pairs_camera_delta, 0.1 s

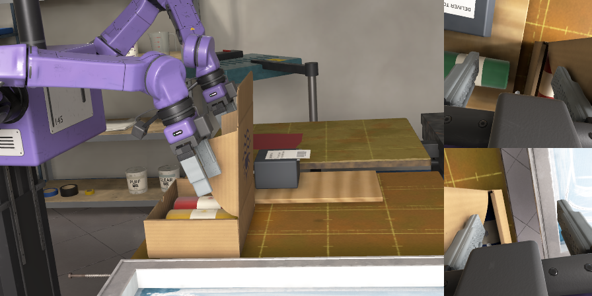R -26 57 1101, 41 89 19, -15 27 -95, 94. L 32 -42 1443, 41 89 19, -16 27 -95, 93. Base. Camera 527, -8 -96 -26

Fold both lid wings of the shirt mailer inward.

R: position x=+5 y=-5 z=-39 rotation rx=+0.0 ry=+0.3 rz=-0.1 grip=+1 | L: position x=+18 y=-25 z=+27 rotation rx=-0.3 ry=-0.5 rz=-0.2 grip=+1 | base forward=+0 left=+0 turn_left=+0.0
